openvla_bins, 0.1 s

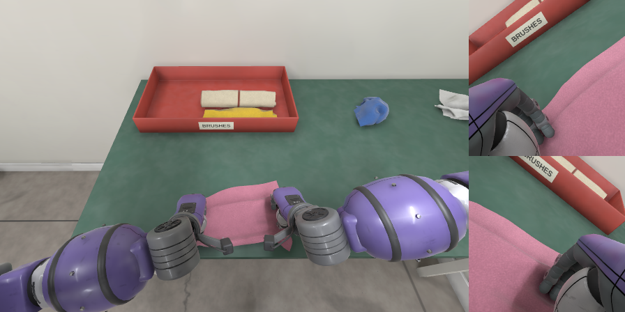R 116 156 546, 0 58 81, -9 -81 58, 31, tips 15 23 124, 21 69 125, 4 70 125, -13 70 122. L -87 170 536, 0 59 81, 8 81 -58, 30, tips 15 -24 124, 21 -69 125, 4 -69 125, -13 -70 121. Base. Head 0 54. Camera 550, 0 -59 -81

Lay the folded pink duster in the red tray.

128 128 128 128 128 128 85 128 128 128 128 128 129 128 128 128 128 128 128 128 128 128 128 128 128 82 128 128 128 129 128 128 128 128 128 128 128 128 128 128 128 128 128
